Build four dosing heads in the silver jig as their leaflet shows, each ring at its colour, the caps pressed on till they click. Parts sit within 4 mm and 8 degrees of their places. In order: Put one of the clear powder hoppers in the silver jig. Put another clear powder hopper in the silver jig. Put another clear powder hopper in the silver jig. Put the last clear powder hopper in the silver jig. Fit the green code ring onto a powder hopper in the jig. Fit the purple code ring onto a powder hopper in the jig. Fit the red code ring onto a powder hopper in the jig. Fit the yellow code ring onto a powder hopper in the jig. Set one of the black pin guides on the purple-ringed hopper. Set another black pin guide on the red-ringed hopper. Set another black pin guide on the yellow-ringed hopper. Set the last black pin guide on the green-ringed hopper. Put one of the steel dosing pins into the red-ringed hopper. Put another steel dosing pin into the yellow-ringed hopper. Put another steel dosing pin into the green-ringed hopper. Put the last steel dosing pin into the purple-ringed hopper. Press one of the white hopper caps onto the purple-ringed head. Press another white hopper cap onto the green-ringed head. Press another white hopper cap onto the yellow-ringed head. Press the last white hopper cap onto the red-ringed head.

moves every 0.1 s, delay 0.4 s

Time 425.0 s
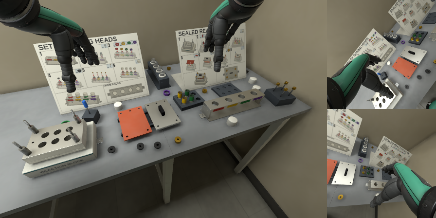C545 R530540340501600500504500600096t515488623i521606624m504606625r487607622l472604602e599524279 L451540321500600500497500400096t515512623i521394624m504394625r487393622l472396602e380528263 E503536

hold
E510499
E534497
E568495
E602493
E625491
E631490
E618491
E589493
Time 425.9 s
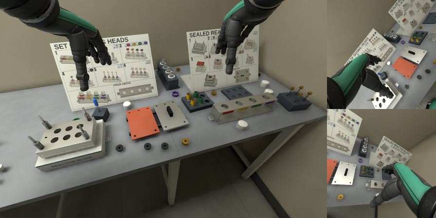C544 R541540336501600499514500599096t515488623i521606624m504606625r487607622l472604602e604524268 L460540325500600500487500401096t515512623i521394624m504394625r487393622l472396602e384528275 E508536

hold
hold
hold
hold
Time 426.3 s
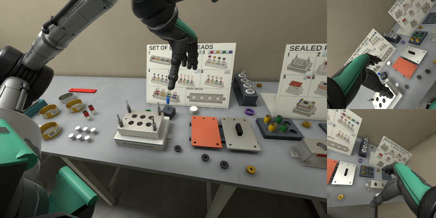C540 R588541301500600499560500580096t515488623i521606624m504606625r487607622l472604602e611525212 L513541331500600500441500419096t515512623i521394624m504394625r487393622l472396602e422529324 E537533

hold
hold
hold
hold
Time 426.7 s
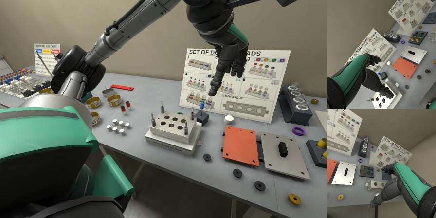C538 R600542283500600499573500568096t515488623i521606624m504606625r487607622l472604602e606526192 L531542326500600500427500431096t515512623i521394624m504394625r487393622l472396602e440530336 E548533

Li501500500r500505501
Lm501500500r500528499l501515506
Li502500500m502500500r501560478l505546502
Lr502558452l507563477
Lr504532448l506545454
Ll503516461
Ll501501482
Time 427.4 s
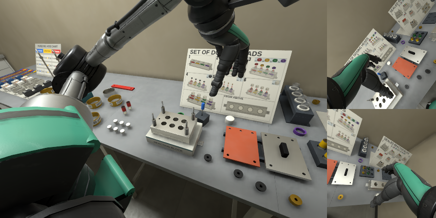C538 R600542283500600499574500568096t515488623i521606624m504606625r487607622l472604602e606526191 L531542326500600500427500431096t515512623i522394624m505394625r487414622l473406607e441530336 E548533

hold
R502499499 Ll501500498
R506498495500499500500 Ll501500498
R512496491500498500500
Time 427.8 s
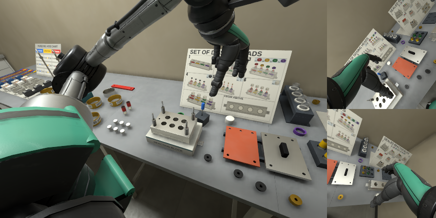C538 R600542283500600499574500568096t515488623i521606624m504606625r487607622l472604602e606526191 L531542326500600500427500431096t515512623i523394624m506394625r490460567l478461565e441530336 E548533

R518495486500497500500 Ll500500498
R522496484500496500500
R523498483501496500500
R519501486501496500500 Ll500499499
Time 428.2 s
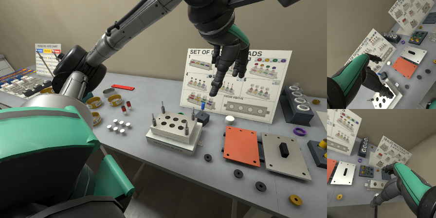C538 R602542282500600499573500568096t515488623i521606624m504606625r487607622l472604602e606526190 L531542326500600500427500431096t515512623i523394624m506394625r490460566l479462562e441530336 E548533

R512504491500497500500
R506505496500498500500
R502503498
hold
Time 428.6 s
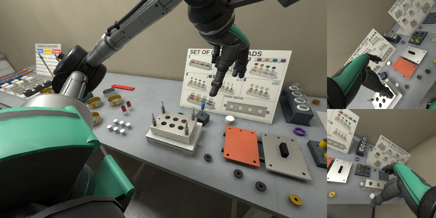C538 R610540276500600500569500572096t515488623i521606624m504606625r487607622l472604602e607527183 L531542326500600500427500431096t515512623i523394624m506394625r490460566l479462560e441530336 E548533

hold
hold
B501498500
B504491500
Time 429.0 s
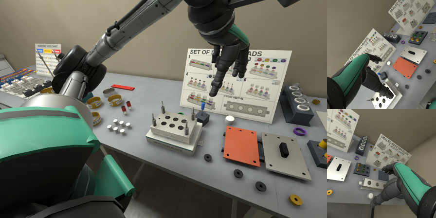C538 R613542274500600500567500574096t515488623i521606624m504606625r487607622l472604602e607529179 L531542326500600500427500431096t515512623i523394624m506394625r490460566l478461560e441530336 E548533

R501500500 B508478500
B513465499
B518454499
B521445499
B523439500
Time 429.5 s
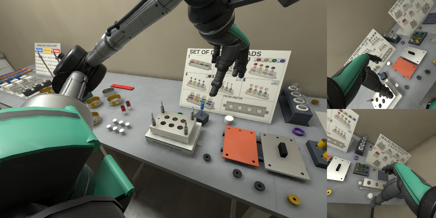C538 R613542274501600500567500574096t515488623i521606624m504606625r487607622l472604602e607529179 L532542326501600500427501431096t515512623i523394624m506394625r490460566l478461560e441530336 E548533

B524438499
B523440499
B521444499
B519451500
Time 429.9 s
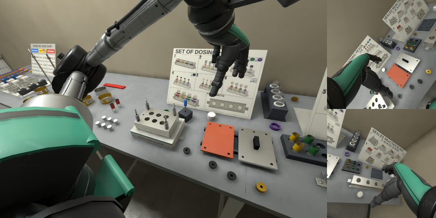C538 R613542274500600500567500574096t515488623i521606624m504606625r487607622l472604602e604529181 L531542326500600500427500432096t515512623i523394624m506394625r490460566l478461560e438530337 E548533

B515461499
B510474499
B505487499
B503497494
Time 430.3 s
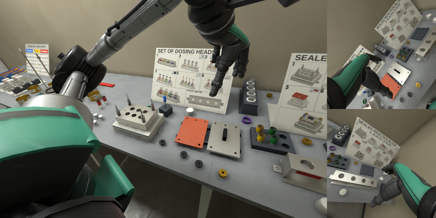C538 R613542274500600500567500574096t515488623i521606624m504606625r487607622l472604602e604529181 L531542326500600500427500432096t515512623i523394624m506394625r490460566l478461560e438530337 E548533

B503503481
B506505464
B508506450
B511506438
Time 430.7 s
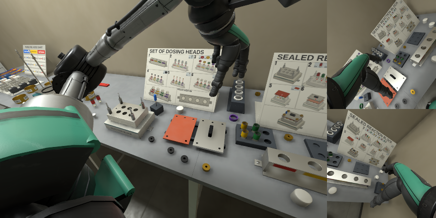C538 R613542274500600500567500574096t515488623i521606624m504606625r487607622l472604602e606529180 L531542326500600501427500432096t515512623i523394624m506394625r490460566l478461560e440530336 E548533

B512508429
B513509424
B513509423
B513508425
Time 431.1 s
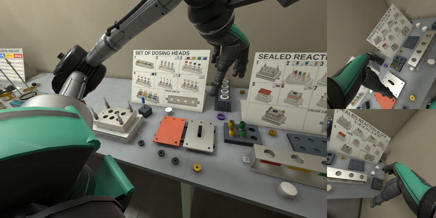C538 R613542274500600500567500574096t515488623i521606624m504606625r487607622l472604602e607529181 L531542326500600500427501431096t515512623i523394624m506394625r490460566l478461560e438530334 E548533

B512507431
B510507440
B508505452
B506504467
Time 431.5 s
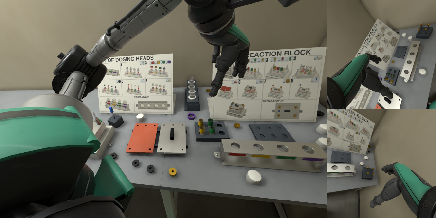C538 R613542274500600500567500574096t515488623i521606624m504606625r487607622l472604602e608529181 L531542326500600500427500431096t515512623i523394624m506394625r490460566l478461560e438530334 E548533

B503502484
hold
hold
hold
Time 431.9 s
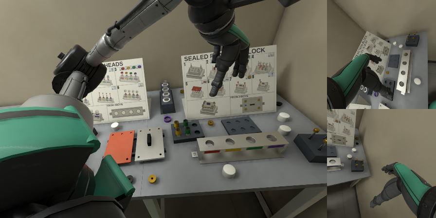C538 R613542274500600500567500574096t515488623i521606624m504606625r487607622l472604602e607529180 L531542326500600500427500431096t515512623i523394624m506394625r490460566l478461560e439530335 E548533

hold
hold
R500499500 L500499500
Re501502501 Le502502501
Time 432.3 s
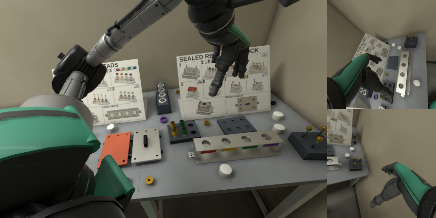C538 R613542274500600500567500574096t515488623i521606624m504606625r487607622l472604602e607529179 L531542326500600500427500431096t515512623i523394624m506394625r490460566l478461560e441530336 E548533

R499498499 L499498499e503505502
Re503509505 Le507510503
R500497500e503511507 Le509512505
Re504514509 Le512515506
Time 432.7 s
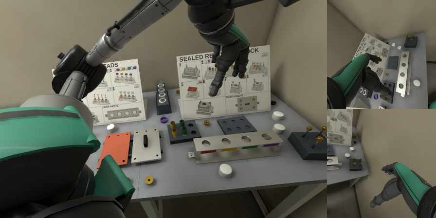C538 R613542274500600500567500574096t515488623i521606624m504606625r487607622l472604602e607529179 L531542326500600500427500431096t515512623i523394624m506394625r490460566l478461560e441530336 E548533

Re505514509 Le513515506
Re505515510 Le514515506
R499499500e505514510 Le513515505
R500499500e504512509 L500499500e513513505
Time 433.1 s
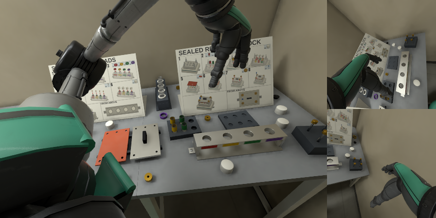C539 R611536273500600500567500574096t515488623i521606624m504606625r487607622l472604602e606526179 L529536324500600500427500431096t515512623i523394624m506394625r490460566l478461560e441527335 E548533

Re503510507 Le511510504
R499501499e502508506 L500500500e509508504
R499500500e501503503
Re501503502
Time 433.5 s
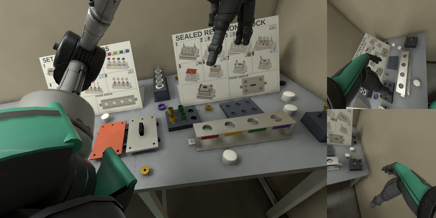C541 R607525270500600500567500574096t515488623i521606624m504606625r487607622l472604602e604521180 L525525321500600500428501431096t515512623i523394624m506394625r490460566l478461560e442523334 E548533

hold
hold
hold
hold
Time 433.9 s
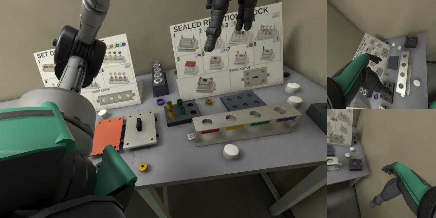C541 R605520269500600500567500574096t515488623i521606624m504606625r487607622l472604602e604519181 L523520320500600500428501431096t515512623i523394624m506394625r490460566l478461560e443521333 E548533

E499500
E484497
E457491
E427484
E411481
E418482
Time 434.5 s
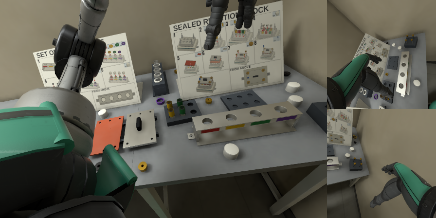C541 R605520269500600500567500574096t515488623i521606624m504606625r487607622l472604602e604519181 L523520320500600500428501431096t515512623i523394624m506394625r490460566l478461560e444521333 E548533

E445488
hold
hold
hold
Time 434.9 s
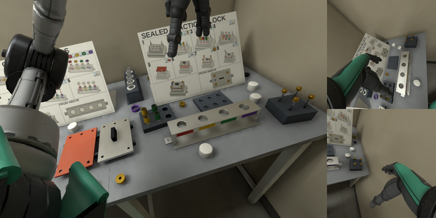C541 R593520291500600500549500587096t515488623i521606624m504606625r487607622l472604602e611519205 L502520322500600500445500416096t515512623i523394624m506394625r490460566l478461560e421522318 E535530

hold
hold
hold
L493502503500497500500t500497501i500506501m500503500e492497494
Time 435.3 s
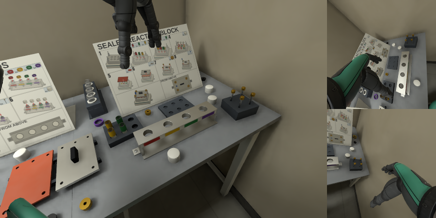C540 R579521307500600500532500595096t515488623i521606624m504606625r487607622l472604602e613520226 L484521321500600500461500408096t515512623i523394624m506394625r490460566l478461560e405522302 E524527

L484504506500494500500t500491501i500512501m500509500e482498488
L471507511500490500500t500488501i501514501m500512500e476502481
L462511515500487500500t500488500i501512500m500512500e472508479
R500500500 L455513520500486500500t500489500i500511500m500512500
L453513523500486500500t500487500i500511500m500512500
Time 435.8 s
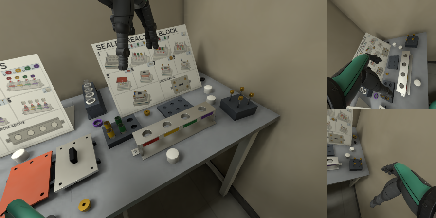C540 R579521307500600500531500595096t515488623i521606624m504606625r487607622l472604602e613520226 L482522322500600500464500407096t515511624i523399625m506396625r490460566l478461560e404522301 E524527

L452513525500485500500t500486500i500511500m500512500
L453513525500485501500t500488500i500510500m500512500
L454513527500485501500t500491500i500505500m500505500
L455514529500485501500t500498500i500503500m500505500
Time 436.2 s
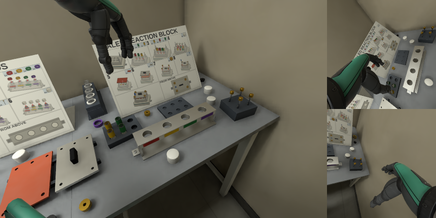C540 R579521307500600500531500595096t515488623i521606624m504606625r487607622l472604602e613520226 L467526328501600500480500402066t515495624i524415626m506412625r490460566l478461560e394525293 E524527

L456514531501486500500t500498500
L458514533501486500500t500493499i499505499m500505499r500500499l501500499
L460513535501485500500t500499500i500501500m500501500l501500500
L461513537500485501500i500499500
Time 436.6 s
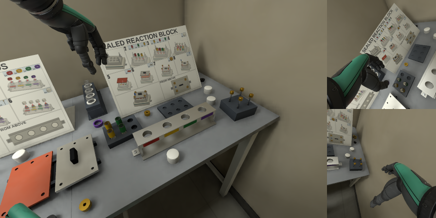C540 R579521307500600500531500595096t515488623i521606624m504606625r487607622l472604602e613520226 L448532339500600500501500400041t515481624i524426626m506424625r490460566l478461560e385529283 E524527

L463513539500485501500
L465513541500486500500t500501500
L467513542501486500500
L468512542501485501500
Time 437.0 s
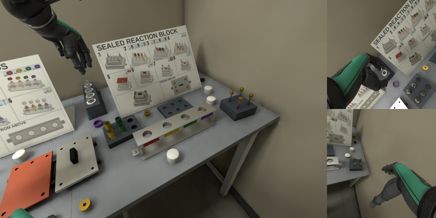C540 R579521307500600500531500595096t515488623i521606624m504606625r487607622l472604602e613520226 L430537352501600500521500402035t515478624i523429625m506427625r490460566l479461559e381531278 E524527

L469512543501485501500
L470512544501485501500
L471512545501485500500e521498525
L473511544501485500500
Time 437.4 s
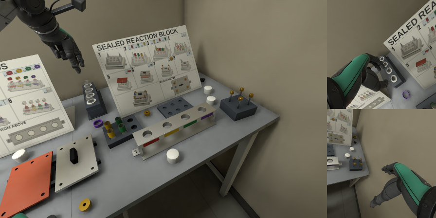C540 R579521307500600500531500595096t515488623i521606624m504606625r487607622l472604602e613520226 L416542368500600499540499408038t515479624i524427625m506427625r490460566l479461560e383532281 E524527

L476508540501485501500
L481508534501486501500
L487505525502489501500
L492503517502492501500
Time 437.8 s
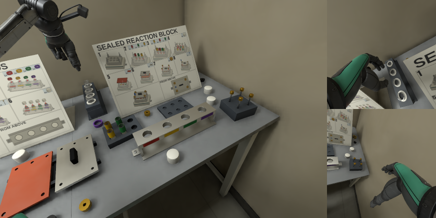C540 R579521307500600500531500595096t515488623i521606624m504606625r487607622l472604602e613520226 L403547385501600499559499419038t515479624i524427625m506427625r490460566l479461560e390532290 E524527

L497500508501495501500
L500499503
hold
hold
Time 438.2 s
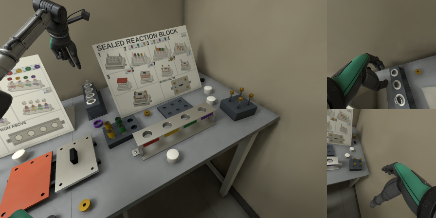C540 R579522307500600500531500595096t515488623i521606624m504606625r487607622l472604602e613520226 L395551397500600499572499430038t515479624i524427625m506427625r490460566l479461560e401531300 E524527

hold
hold
hold
L501499500
hold
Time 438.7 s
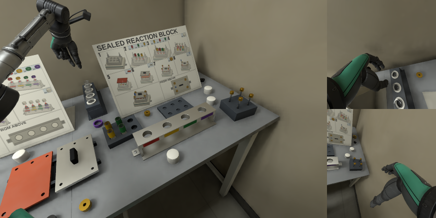C540 R579521307500600500531500595096t515488623i521606624m504606625r487607622l472604602e613520226 L394551399500600500574500433038t515479624i524427625m506427625r490460566l479461560e404530302 E524527

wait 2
L499506501
L498514503
L496525505
L495531507
L495533507
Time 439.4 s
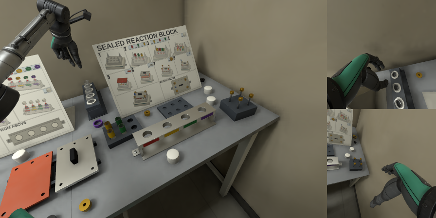C540 R579522307500600500531500595096t515488623i521606624m504606625r487607622l472604602e613520226 L395551399500600500574500432038t515479624i524427625m506427625r490460566l479461560e404530302 E524527

L496529506
L497522505
L498514503
L499507501
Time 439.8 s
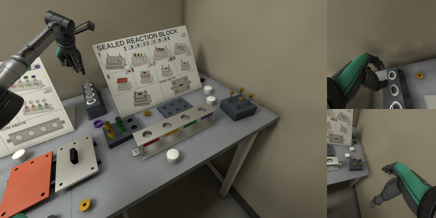C540 R579522307500600500531500595096t515488623i521606624m504606625r487607622l472604602e613520226 L393561402500600500574500432038t515479624i524427625m506427625r490460566l479461560e404533302 E524527

hold
hold
hold
L500501500
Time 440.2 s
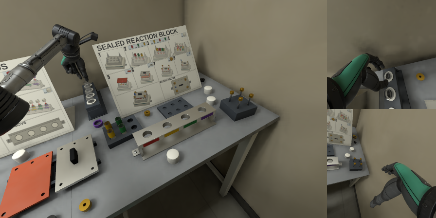C540 R579521307500600500531500595096t515488623i521606624m504606625r487607622l472604602e613520226 L392569403500600500574500432038t515479624i524427625m506427625r490460566l479461560e405536303 E524527

L501503500
L501507500
L501510500
L500512499
L500510499
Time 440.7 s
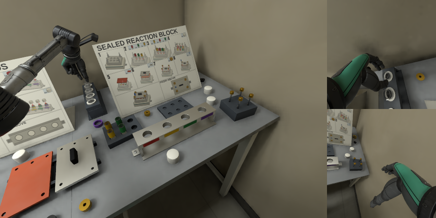C540 R579522307500600500531500595096t515488623i521606624m504606625r487607622l472604602e613520226 L392570403500600500574500432038t515479624i524427625m506427625r490460566l479461560e405536303 E524527

L499506500
hold
hold
Lt500497500i500503500m500503500
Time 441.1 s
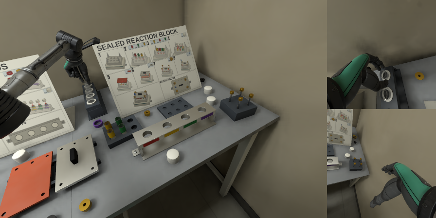C540 R579522307500600500531500595096t515488623i521606624m504606625r487607622l472604602e613520226 L392574403500600500574500432038t515479624i524427625m506427625r490460566l479461560e404538302 E524527

Lt500492500i500508500m500508500
Lt500488500i500512500m500512500
Lt500494500i500506500m501505500
Lt500496499i500501499m500501499l500500499
Lt501488496i499502498m500504497r500500497l500500498
